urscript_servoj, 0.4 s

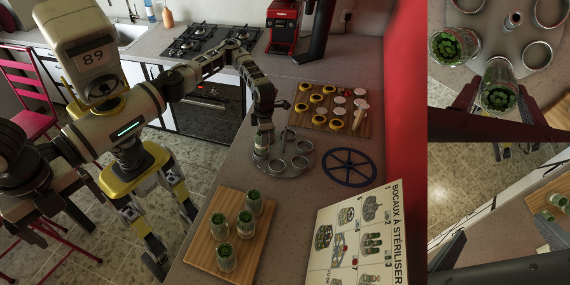R joints 157 49 -119 103 -45 106 -131, 330 -240 1298, 0 0 -100, 0 100 0, 110. L joints 79 91 -82 121 89 -88 76, 323 391 1004, -1 0 -100, 71 -70 0, 57. Torso joints 471. Base. Camera 717 -187 1725, -53 44 -73, 72 69 -10
servoj([2.7376, 0.8596, -2.0712, 1.7906, -0.7860, 1.8554, -2.2865]) # right
rq_move(0) # right
servoj([1.3828, 1.5847, -1.4291, 2.1157, 1.5529, -1.5341, 1.3209]) # left
rq_move(123) # left
set_torso([0.471])
set_base([0.000, 0.000, 0.0000])

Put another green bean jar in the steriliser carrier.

servoj([2.7379, 0.8606, -2.0714, 1.7917, -0.7862, 1.8554, -2.2864]) # right
servoj([1.3135, 1.5752, -1.4766, 2.1058, 1.4913, -1.4332, 1.3257]) # left
rq_move(153) # left
set_base([0.000, 0.000, 0.0002])
